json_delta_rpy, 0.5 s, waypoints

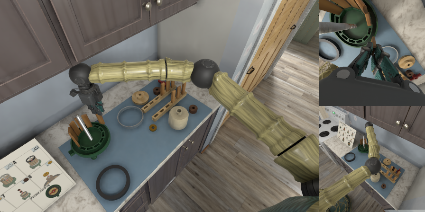R 919 -7 222, 0 -1 -100, 44 -90 1, 9. Base. Camera 336 187 923, 42 -46 -78, -74 -68 0

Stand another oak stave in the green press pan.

{"arm": {"position": {"x": 3.9, "y": 27.6, "z": 1.2}, "rotation": {"roll": 0.0, "pitch": 0.0, "yaw": -0.5}, "grip": 0.00}}
